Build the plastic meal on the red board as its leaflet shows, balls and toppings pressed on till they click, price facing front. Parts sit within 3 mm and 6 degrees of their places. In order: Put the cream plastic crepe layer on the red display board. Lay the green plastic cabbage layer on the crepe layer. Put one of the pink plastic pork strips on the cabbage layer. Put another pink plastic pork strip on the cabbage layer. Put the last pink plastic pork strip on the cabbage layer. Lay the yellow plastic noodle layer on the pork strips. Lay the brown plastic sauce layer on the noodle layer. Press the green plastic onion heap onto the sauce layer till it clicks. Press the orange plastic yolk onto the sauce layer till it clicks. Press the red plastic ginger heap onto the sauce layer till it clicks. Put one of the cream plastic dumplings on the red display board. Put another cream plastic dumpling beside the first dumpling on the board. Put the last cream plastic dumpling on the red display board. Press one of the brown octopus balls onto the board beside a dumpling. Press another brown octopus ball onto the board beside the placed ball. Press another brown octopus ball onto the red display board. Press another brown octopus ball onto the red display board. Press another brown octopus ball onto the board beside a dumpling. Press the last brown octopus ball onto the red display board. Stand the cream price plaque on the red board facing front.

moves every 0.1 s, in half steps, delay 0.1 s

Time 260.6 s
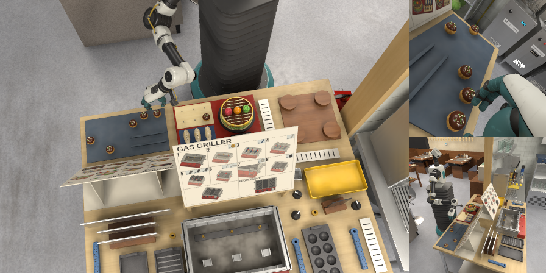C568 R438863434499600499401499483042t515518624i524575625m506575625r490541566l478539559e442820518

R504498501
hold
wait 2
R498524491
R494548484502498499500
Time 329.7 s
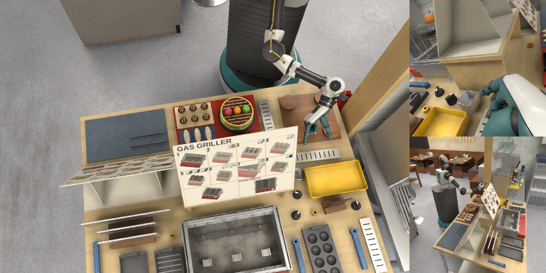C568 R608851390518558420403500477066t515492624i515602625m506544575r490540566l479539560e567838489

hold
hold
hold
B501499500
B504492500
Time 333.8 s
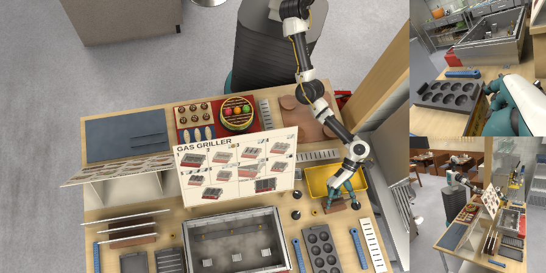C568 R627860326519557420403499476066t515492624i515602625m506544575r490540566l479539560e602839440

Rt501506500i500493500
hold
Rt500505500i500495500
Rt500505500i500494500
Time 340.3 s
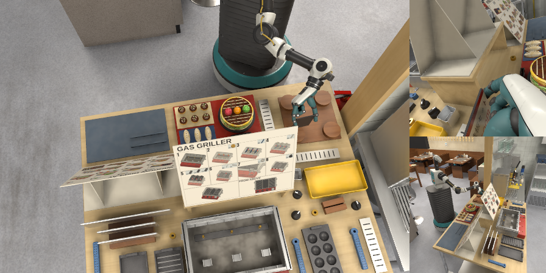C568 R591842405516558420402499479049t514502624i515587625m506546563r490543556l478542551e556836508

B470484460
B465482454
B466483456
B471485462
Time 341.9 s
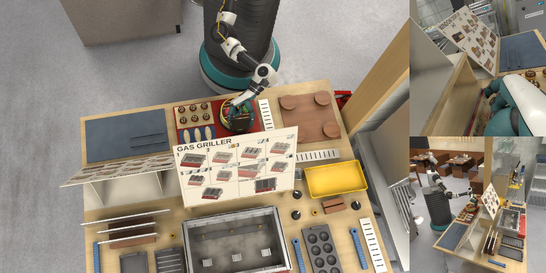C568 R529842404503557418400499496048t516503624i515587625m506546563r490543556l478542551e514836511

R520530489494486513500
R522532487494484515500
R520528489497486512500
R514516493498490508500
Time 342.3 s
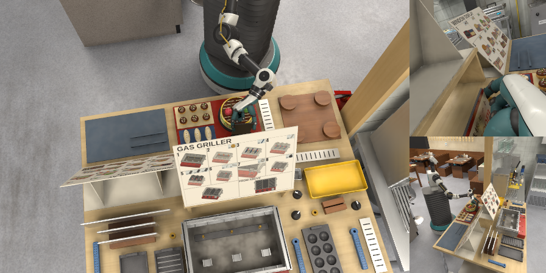C568 R533849401506556417402490486048t516503624i515587625m506546563r490543556l478542551e518840513

R509506498
R501500502498498501500
Rt499510501
hold
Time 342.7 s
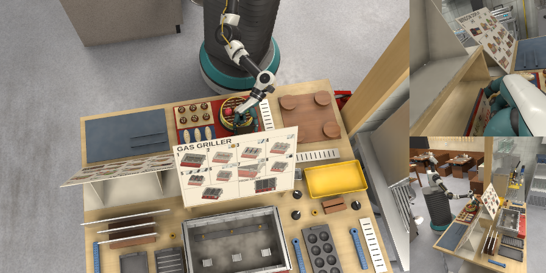C568 R535851400507555417402488484049t515503624i515587625m506546563r490543556l478542551e518841514

hold
hold
hold
R498494501
hold
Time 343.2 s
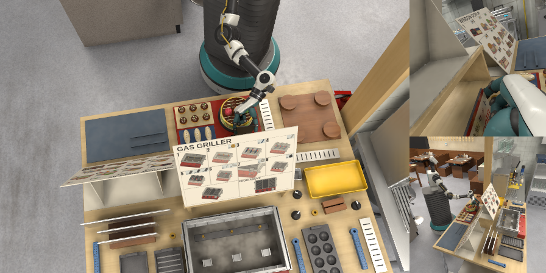C568 R535851400507555417402488484049t514502624i515587625m506546563r490543556l478542551e518841514

Rt502511500
hold
hold
hold
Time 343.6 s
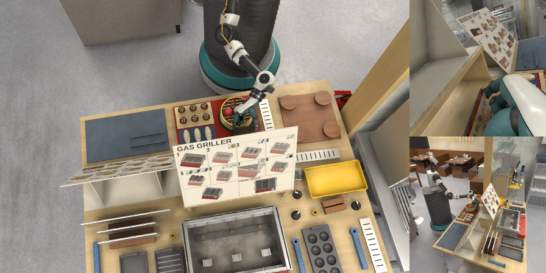C568 R534851400507555417402488484049t515503624i515587625m506546563r490543556l478542551e519841514

R497496510
R498498516
R497500520
R497500520
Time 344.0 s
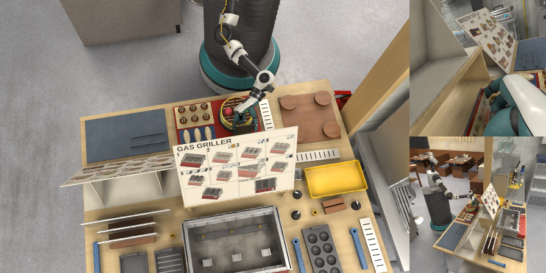C568 R534851401507555417402488484048t515503624i515587625m506546563r490543556l478542551e516841514

R496502514
R498502506
R499506502
R499506502
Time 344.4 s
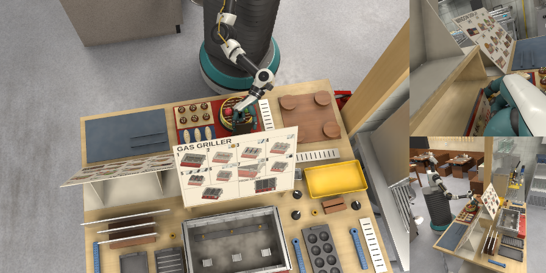C568 R534852403507555417402488484048t515503624i515587625m506546563r490543556l478542551e514842515

R501506504
R503504505
R507502506
R509498505
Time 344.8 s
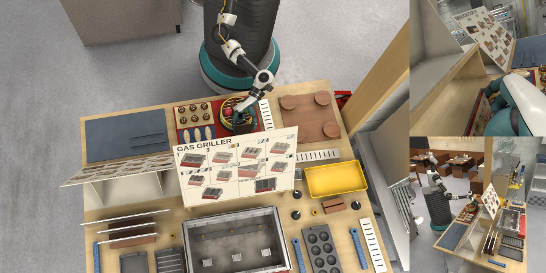C568 R534854403507555417402488484048t515503624i515587625m506546563r490543556l478542551e515843516

R503498503499500496500
R497502503500500492500
R491506502501500488500
R489508501502500486500
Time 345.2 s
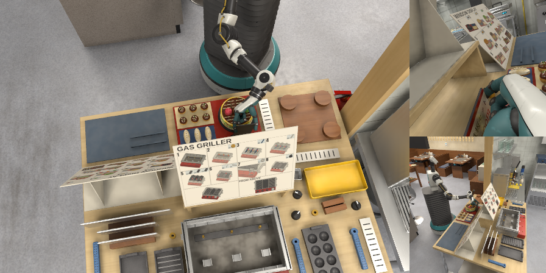C568 R535855403509555417402491484048t515504624i515588625m506546563r490543556l478542551e515843516

R485508500502500486500
R487508501503500488500
R491504502
hold
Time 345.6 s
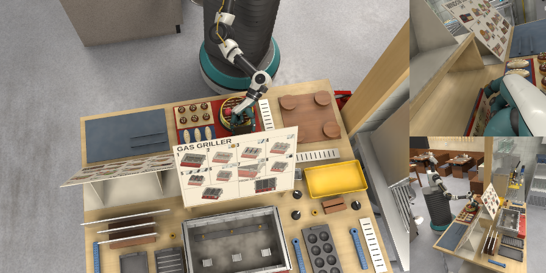C568 R533858403513555418401500484048t515503624i515588625m506546563r490543556l478542551e511841515

hold
R499494504
hold
Rt500505500i500495500
Rt499500500i500499500
Rt500498500i500502500
Rt500496500i500504500
Rt501491500i500511500m500499503r500499502l500499501
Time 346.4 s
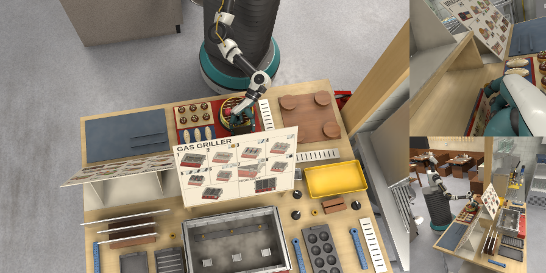C568 R532858403513555418401500484052t515501624i515590625m506546563r490543556l478542551e511841515

Rt500488499i500514499m500499506r500500504l501498505
Rt500494500i500508500m500500506r500498505l500499504
Rm500500506r500499503l501498504
Rt500502501m500499505r500500502l500499504
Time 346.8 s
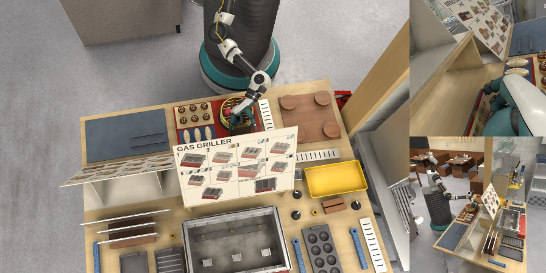C568 R532858403513555418401500484069t515490624i515603624m506545569r490542561l478540555e511841515

Rm500499504r500500502l501499504
R497492510i500499500l500500503
R496484522m500500501r500500502
R495474536498500499500t500496499i500504499m500500501r500500502
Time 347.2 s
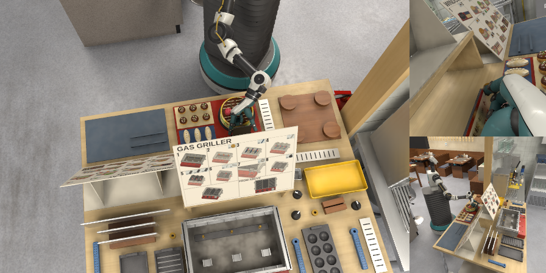C568 R532857404513555418401500484066t515492624i515601625m506544574r490541563l479539559e508840516

R494464546
R508456554r500499501
R532448558r500499501
R548442560502500501500
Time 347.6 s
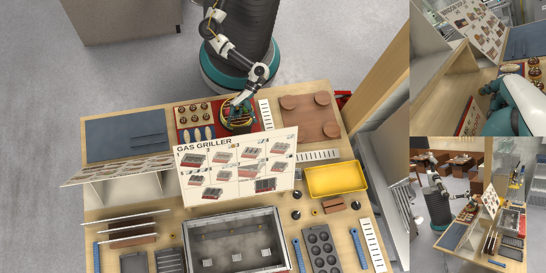C568 R533851413514554417401500484072t515488623i515606624m506544574r490541565l478539559e497831515

R556440561
R556440561
R556440561
R545450547
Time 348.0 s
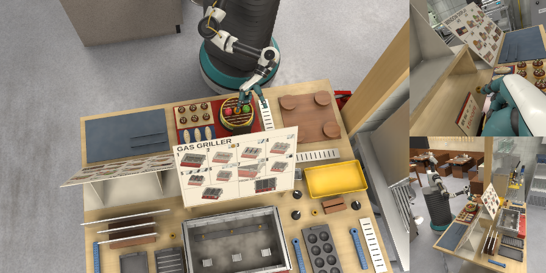C568 R544839425513555418401500484072t515488623i515606624m506544574r490540566l478539559e502835515

R524472525
hold
hold
hold
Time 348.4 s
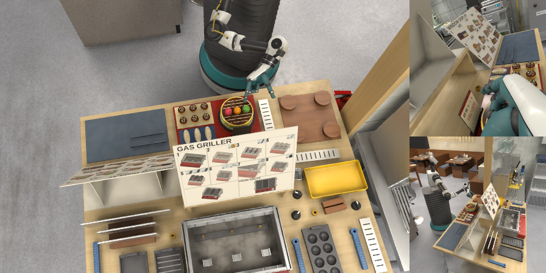C568 R548835429513555418401500484072t515488623i515606624m506544574r490540566l478539559e506838515

hold
hold
R503498503
hold
hold
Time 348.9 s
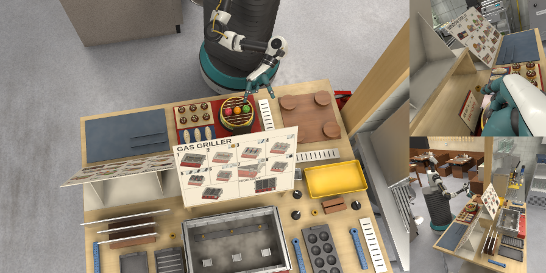C568 R548835429513555418401500484072t515488623i515606624m506544574r490540566l478539559e507839515

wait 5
R501496502
hold
hold
hold
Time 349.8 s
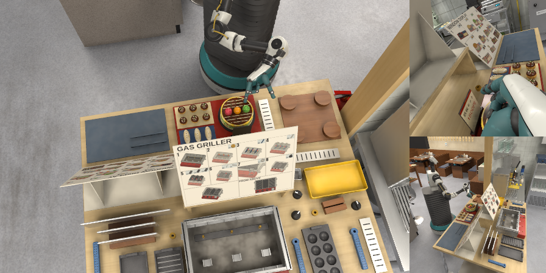C568 R548835429513555418401500484072t515488623i515606624m506544574r490540566l478539559e507839515

hold
hold
hold
hold
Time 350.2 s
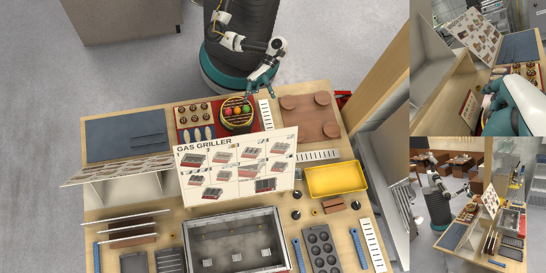C568 R548835429513555418401500484072t515488623i515606624m506544574r490540566l478539559e507839515

hold
hold
hold
hold
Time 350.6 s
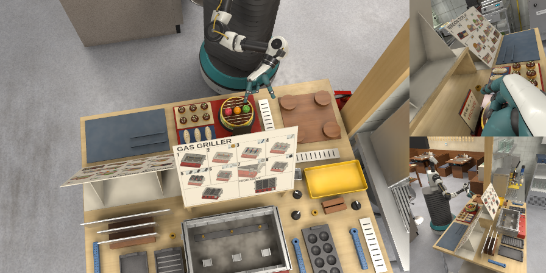C568 R548835429513555418401500484072t515488623i515606624m506544574r490540566l478539559e507839515

done
